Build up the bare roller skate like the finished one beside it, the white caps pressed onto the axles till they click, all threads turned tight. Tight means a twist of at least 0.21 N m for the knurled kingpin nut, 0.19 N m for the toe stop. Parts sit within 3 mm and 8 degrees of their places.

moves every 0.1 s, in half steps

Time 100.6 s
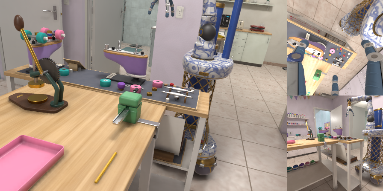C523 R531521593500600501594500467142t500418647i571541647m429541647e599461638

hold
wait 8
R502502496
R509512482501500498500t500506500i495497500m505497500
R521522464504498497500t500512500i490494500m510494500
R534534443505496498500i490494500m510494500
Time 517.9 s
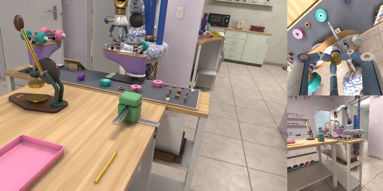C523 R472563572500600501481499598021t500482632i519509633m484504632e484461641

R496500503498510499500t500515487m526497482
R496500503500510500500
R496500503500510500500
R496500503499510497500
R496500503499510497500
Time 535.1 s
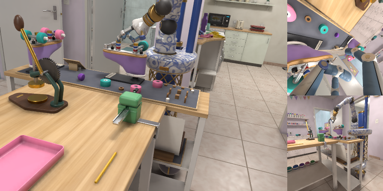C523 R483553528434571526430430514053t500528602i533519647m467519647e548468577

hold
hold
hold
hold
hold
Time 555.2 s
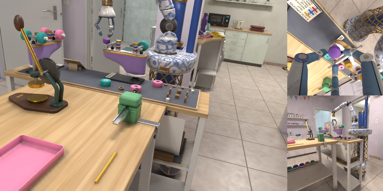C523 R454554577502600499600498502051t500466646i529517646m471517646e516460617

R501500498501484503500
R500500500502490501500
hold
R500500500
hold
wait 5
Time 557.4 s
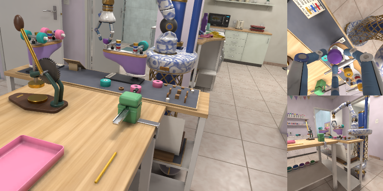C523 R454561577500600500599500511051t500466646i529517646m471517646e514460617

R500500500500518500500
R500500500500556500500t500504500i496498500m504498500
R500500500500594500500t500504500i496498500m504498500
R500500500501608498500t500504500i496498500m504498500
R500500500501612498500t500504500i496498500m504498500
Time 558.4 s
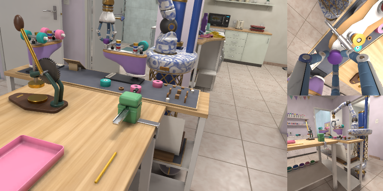C523 R454561577500600500485500401035t500475646i522511646m478515646e516460612

R499498502500614500500i484493493m517487492
R499498502500612500500m515488492e501500498
R499498502500612500500t500511496
R501498503498614499500i484494493
R501498503498614499500i483494493m514487493
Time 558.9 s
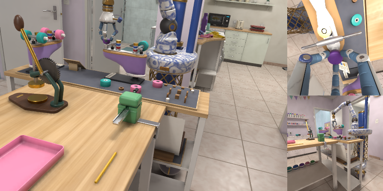C523 R454561577500600500406500467034t500476646i522511646m479515646e517460610

R501498503500614500500
R501498503501612498500
R501498503500612500500
R501498503500614500500
R501498503500614500500i483495493m514487493
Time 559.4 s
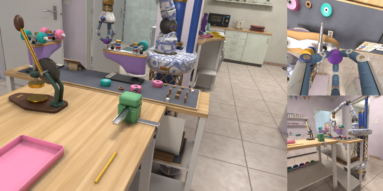C523 R454561577500600500427500569034t500475646i522511646m479514646e518460608

R501498503501614498500
R502498504500614500500
R503498502500612500500
R503498502498612499500i483497493m514487492
R502500501500614500500e501500498
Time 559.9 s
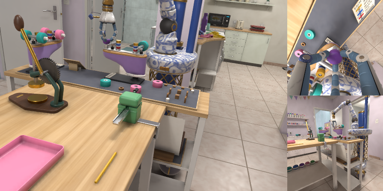C523 R454561577500600500527500596033t500475646i521511646m478513646e520460605

R502498501501614498500
R502498501501604498500
R503498499500564500500
R503498499500522500500
hold
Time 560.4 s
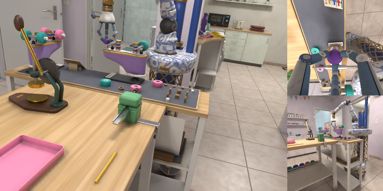C523 R454561577500600500578500562034t500475646i520511646m477513646e520460604

hold
Rt500506498i492498497m508494497
Rt500499500i500499500m501500500
Ri501500500m499500500
Rt500499500i501501500m499501500
Rt500499500i501502500m498501500
Rt500498500i502502500m497501500
Rt500497500m498501500
Rt500498500
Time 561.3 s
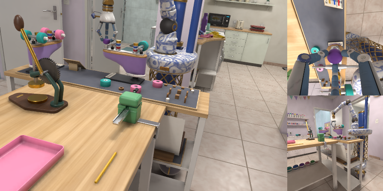C523 R454561577500600500578500563042t500470647i524513646m474515647e520460604

Ri502501500
Ri502501500
Ri502501500
Ri501501500
R500500500500476500500
R500500500500432500500
R500500500500402500500
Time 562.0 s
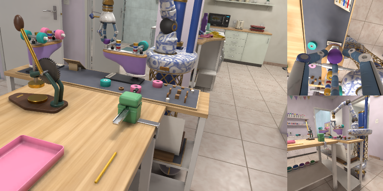C523 R454561577500600500552500586044t500470647i526515646m474515647e520460605

R500500500499392502500
R500498500499392502500
R502498501500392500500
R500500500500392500500
R500500500500392500500
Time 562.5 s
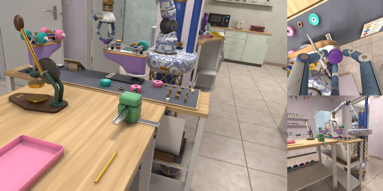C523 R454561577500600500452500588044t500470647i526515646m474515647e519460607

R500500500500392500500
R500498500499392502500
R500498500499392502500
R502500501500392500500
R500500500502392501500
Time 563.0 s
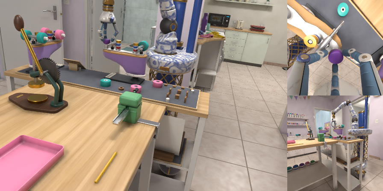C523 R454561577500600500400500503044t500470647i526515646m474515647e518460609

R500500500500392500500
R500500500500392500500e492500514
R500500500500392500500
R500500500500392500500
R500500500500392500500
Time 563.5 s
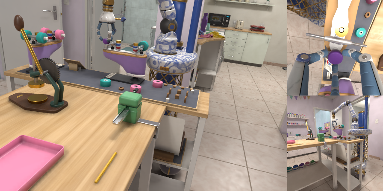C523 R454561577500600500448500415044t500470647i526515646m474515647e517460611

R500500500500392500500
R500500500499392502500
R500500500499392502500
R500498500500392500500
R500498500502392501500
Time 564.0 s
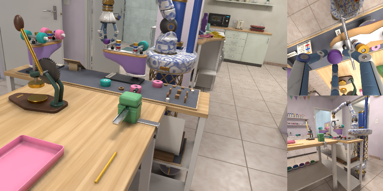C523 R454561577500600500547500412044t500470647i526515646m474515647e516460613

R500500500501392503500
R500500500499392502500
R500500500500392500500
R500500500500392500500e491502516
R500500500500392500500
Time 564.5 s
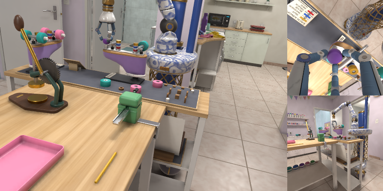C523 R454561577500600500600500497044t500470647i526515646m474515647e514460616

R499500502500418500500
R500500500500462500500
hold
hold
R500498500499506502500t500503500i498499500m503498500
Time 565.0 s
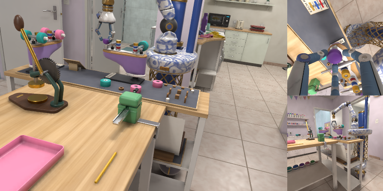C523 R454561577500600500597500523044t500470647i526515646m474515647e513460617

R500498500500518500500t500505500i496498500m505497500
R500500500500554500500
R500502500500590500500t500500499i496498500m505497500
R502500501500604500500t500499500i496498500m501500500
R500500500501606498500i496498500
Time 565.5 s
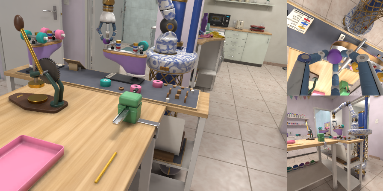C523 R454561577500600500589500455037t500472647i522512647m478514648e515460616

R500500500499608497500i498499500m500499499
R500500500500608500500t500505498i494497497m508494496
R500500500500608500500t500510496i488494494m515490493
R499500502500606500500t500513495i483491492m519487491
R499498502501606498500
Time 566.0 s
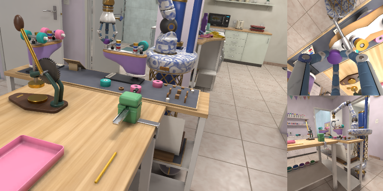C523 R454561577500600500508500400033t500474646i520511646m479515647e516460613

R499498502501608498500
R499500502500608500500
R501498503500608500500i483493492m517486491
R501498503500608500500e501500498
R501500503501606498500
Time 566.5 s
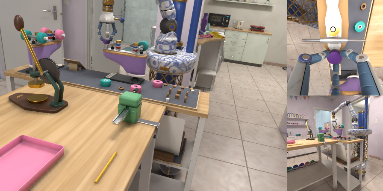C523 R454561577500600500418500443033t500475646i521511646m480515647e517460611

R502500504499606497500
R502498504498608499500
R502498504500608500500
R502500504501608498500
R503500502501608498500
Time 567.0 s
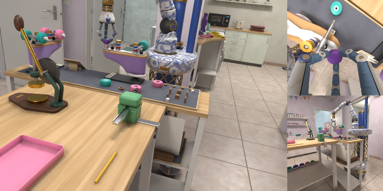C523 R453561577500600500409500542033t500475646i521510646m480515647e518460608

R503498502500606500500i482495492m516485491
R503498502500606500500
R504500500498608499500
R504500500498608499500
R504498500501606498500
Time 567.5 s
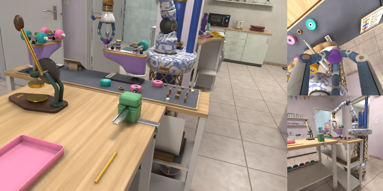C523 R454561577500600500489500599033t500474646i521511646m480514647e519460606

R504498500501608498500
R504500500500608500500e503500499
R504500498498606499500
R504498498498600499500
R502498497500562500500
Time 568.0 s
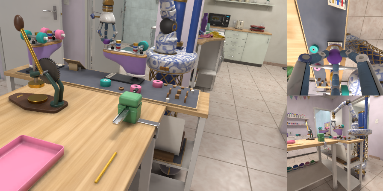C523 R454561577500600500575500566033t500474646i521510646m479514647e520460604

R502498497500520500500
hold
hold
R500500500500500500500
hold
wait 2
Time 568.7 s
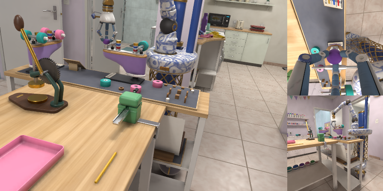C523 R454561578500600500578500563034t500474646i521511646m479514647e520460604

Rt500507498i489497496m510492496
Rt500501500i498499500m502499500
Rt500499500i501500500m499500500
R501500498t500499500i501501500m499501500
Rt500498499i501501499m499501499
Rt500498500i502501500m498501500
Rt500497500i502502500
Rt500499500
Rt500501500i502502500m498501500
Rt500501500i502502500m498500500
R500500500500482500500t500500501
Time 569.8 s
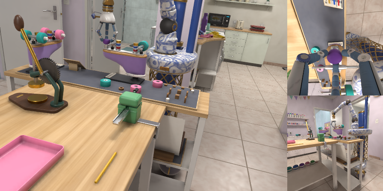C523 R454561577500600500578500563042t500471646i525514646m475516647e520460604

R501498498500438500500t500499500
R501498498500406500500t500499500i501501500m499499499
R500500500500394500500
R500500500500392500500m499500500
R500500500500392500500
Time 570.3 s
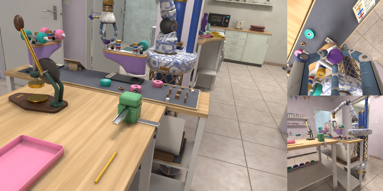C523 R454561577500600500506500600045t500470646i527515646m474515646e519460606

R500500500499392502500
R500500500499392502500
R500498500500392500500
R500498500500392500500
R500500500500392500500
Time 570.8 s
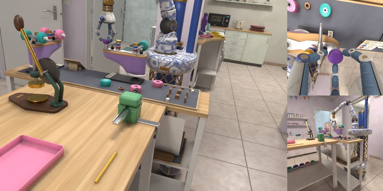C523 R454561577500600500417500555045t500470646i527515646m473516647e518460608

R500500500500392500500
R500500500500392500500
R500500500500392500500
R500500500499392502500
R500500500499392502500e494500515
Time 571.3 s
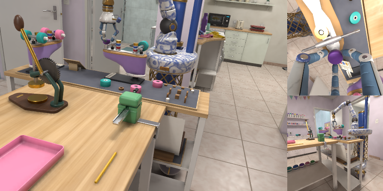C523 R454561577500600500410500456045t500470646i527515646m473516647e518460610

R500500500502392501500
R499500502500392500500
R500498500500392500500
R500498500500392500500
R500500500500392500500
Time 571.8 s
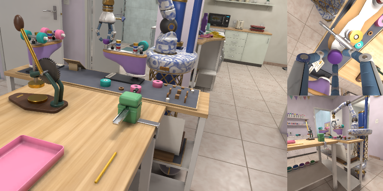C523 R454561577500600500493500400045t500470646i527515646m473516647e516460612

R500500500499392502500
R502500501499392502500
R502500501502392501500
R500500500502392501500
R498500499500392500500
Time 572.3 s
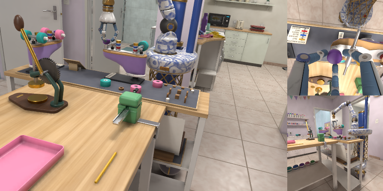C523 R454561577500600500583500444045t500470646i527515646m473516647e515460615

R500500500500392500500
R500500500499392502500e493502517
R500500500499410502500
R499498502500454500500
R500498500500486500500
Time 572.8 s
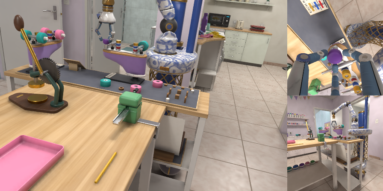C523 R454561577500600500597500523045t500470646i527515646m473516647e513461618

hold
hold
R500500500500508500500t500504500i496498500m504497500
R500500500500520500500m505497500
R500500500500554500500t500504500i496498500
